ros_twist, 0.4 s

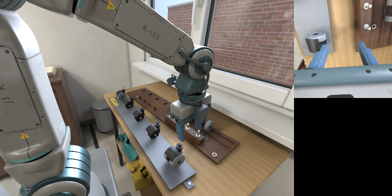R 416 -28 113, 13 1 -99, 99 9 13, 64. Camera 161 -264 407, 37 80 -47, 90 -43 -3

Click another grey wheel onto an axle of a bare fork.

twist: {linear: {x: 0.192, y: 0.125, z: -0.032}, angular: {x: 0.00, y: 0.01, z: 0.06}}
gripper: {position: 0.064}
